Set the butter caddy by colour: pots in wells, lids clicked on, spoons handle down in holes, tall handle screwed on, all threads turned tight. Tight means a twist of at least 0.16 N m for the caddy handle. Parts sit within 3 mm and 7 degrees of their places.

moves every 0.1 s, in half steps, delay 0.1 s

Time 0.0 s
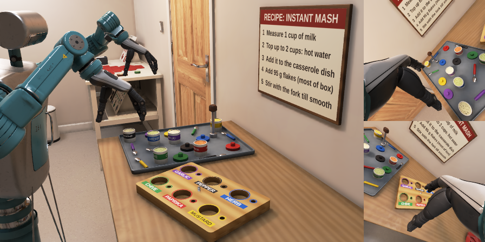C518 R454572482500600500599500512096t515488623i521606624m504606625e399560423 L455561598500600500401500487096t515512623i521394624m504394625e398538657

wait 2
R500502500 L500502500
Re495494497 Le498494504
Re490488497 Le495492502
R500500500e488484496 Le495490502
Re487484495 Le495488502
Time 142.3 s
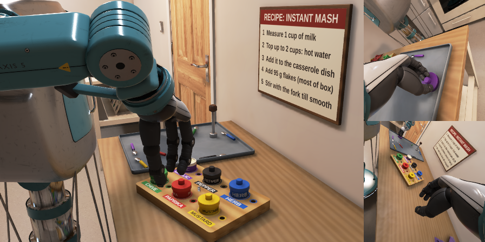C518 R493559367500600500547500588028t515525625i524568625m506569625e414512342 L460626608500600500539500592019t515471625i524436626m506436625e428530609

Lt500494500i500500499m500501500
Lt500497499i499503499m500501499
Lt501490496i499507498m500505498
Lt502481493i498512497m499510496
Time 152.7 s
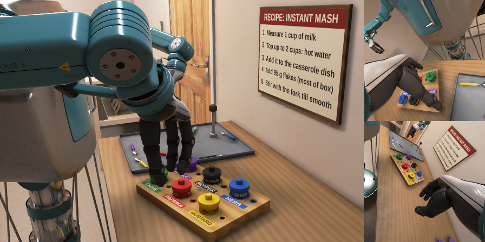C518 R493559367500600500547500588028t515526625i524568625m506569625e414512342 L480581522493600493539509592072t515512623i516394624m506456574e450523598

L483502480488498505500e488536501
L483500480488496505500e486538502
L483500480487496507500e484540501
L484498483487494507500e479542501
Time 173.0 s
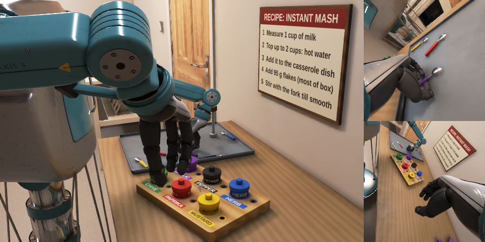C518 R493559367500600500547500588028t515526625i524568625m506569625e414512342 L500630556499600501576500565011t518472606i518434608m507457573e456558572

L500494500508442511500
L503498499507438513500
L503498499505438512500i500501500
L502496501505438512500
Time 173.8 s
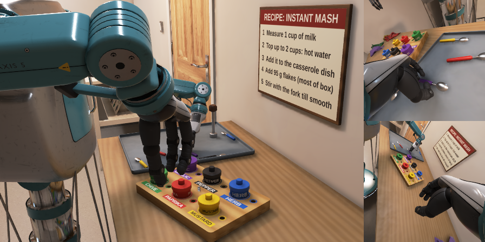C518 R493559367500600500547500588028t515526625i524568625m506569625e414512342 L500628556479598500500500600011t518471606i518435608m507457574e446561581

L501498503495440513500
L501498503494440512500
L501498503494438512500
L500498504495438511500
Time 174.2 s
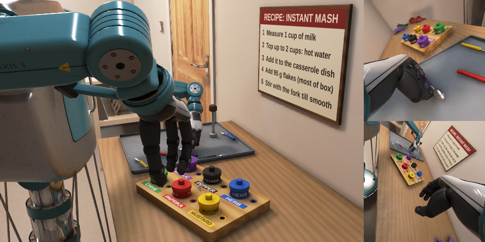C518 R493559367500600500547500588028t515526625i524568625m506569625e414512342 L500627556472595486456500590011t518471606i518435608m507457574e436564585

L498498504493440510500
L499498502491440509500
L498498504489438508500t500499500
L496498503487438507500
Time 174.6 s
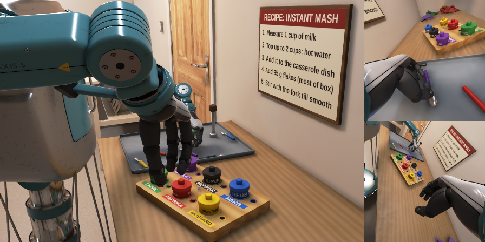C518 R493559367500600500547500588028t515526625i524568625m506569625e414512342 L500626556475592469421500562011t518471606i518435608m507457574e424565590

L496498503487438504500
L497498501487438504500
L495498502487440503500e443496511
L496500500486440502500
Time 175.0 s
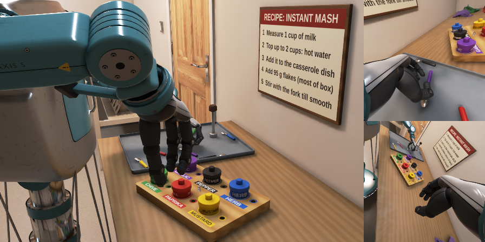C518 R493559367500600500547500588028t515526625i524568625m506569625e414512342 L500626556490587452402499520010t518471606i518435608m507457574e411565592

L495500497485438499500i500501500
L495500497486438497500
L496498496486438497500e432554434
L496500496487438495500
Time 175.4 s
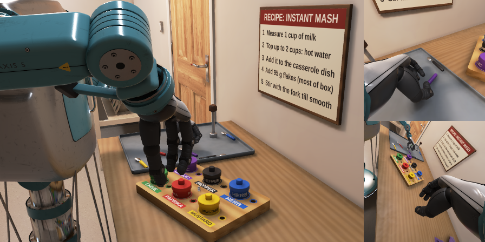C518 R493559368500600500547500588028t515526625i524568625m506569625e414512342 L500625555514582444403500476009t518470606i518436608m507457574e398571586

L495506497489444495500
L496514500493456496500
L498516499495472497500
L499512497498486499500
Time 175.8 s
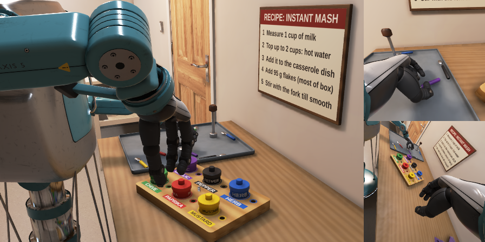C518 R493559367500600500547500588028t515526625i524568625m506569625e414512342 L500626555536577447418500443009t518470606i518436608m507457574e389582566

hold
L500500500
hold
hold
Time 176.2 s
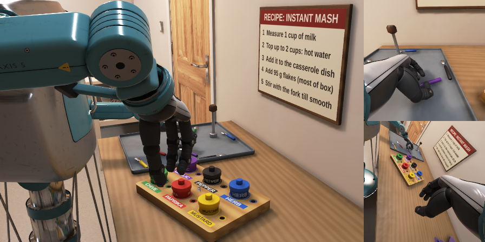C518 R493559367500600500547500588028t515526625i524568625m506569625e414512342 L500627555538577448420500440009t518470606i518436608m507457574e389582564

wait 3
L500518500
L502534501500502500500
L502534501
L499524502
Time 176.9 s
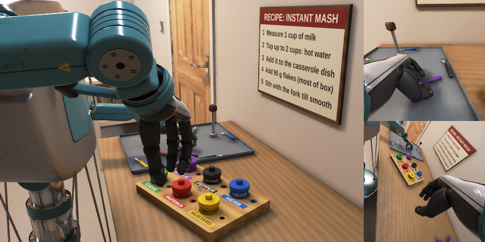C518 R493559367500600500547500588028t515526625i524568625m506569625e414512342 L500632555538577448419500441009t518470606i518436608m507457574e390582565

hold
L500504500
Lt500498500i500503500
Lt500496500i500505500
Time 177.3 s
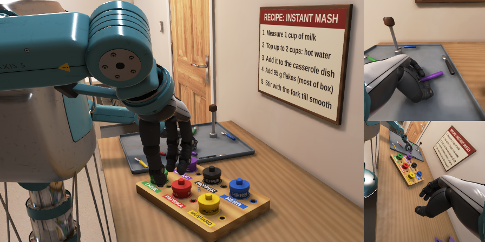C518 R493559367500600500547500588028t515526625i524568625m506569625e414512342 L500633556538577448419500441008t518470606i518437608m507457573e391582565

Lt500496500i500505500
Lt500497500i501505500
Lt500498500i501505500
Lt499502500i500503500
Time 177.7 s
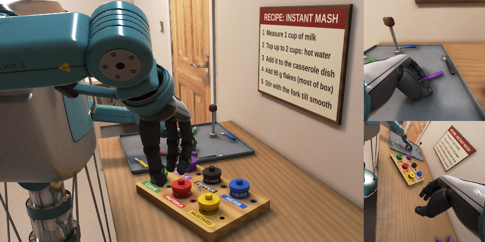C518 R493559367500600500547500588028t515526625i524568625m506569625e414512342 L500634556538577448419500441002t518466606i519442608m507457573e391582565

Lt500499498i500502498
Lt500495497i501504497m500500497
Lt500492496i501506496
Lm500500497
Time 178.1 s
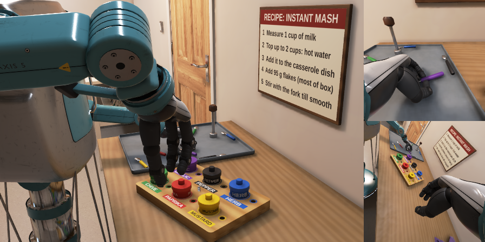C518 R493559367500600500547500588028t515526625i524568625m506569625e414512342 L500634555538577448419500441000t518465605i519444607m507456571e391582565

Lt500494498i501507497m500500497
Lt501493498m500500497
Lm500500497
Lt501493497m500500497
